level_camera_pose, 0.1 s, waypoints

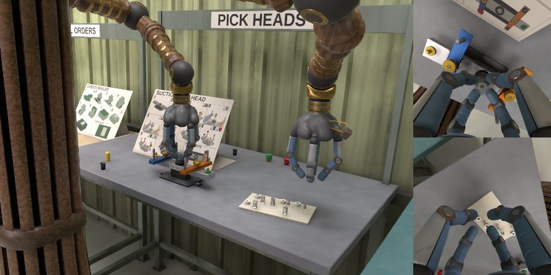R 306 369 998, 0 100 0, -94 0 35, 32, tips 0 -26 179, 27 0 179, 0 26 179, -26 0 179. L -81 406 1273, 0 100 0, 80 0 60, 28, tips 0 25 179, 23 -5 179, -4 -23 179, -25 0 177. Base. Camera 507, 1 26 96, 100 -3 0
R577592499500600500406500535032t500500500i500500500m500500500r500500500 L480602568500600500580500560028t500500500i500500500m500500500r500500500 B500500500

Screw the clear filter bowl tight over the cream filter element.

R577592499500600500406500534032i500501499r500500501 L480602568500600500597500525014t499490495i488512494m509509496r506495497
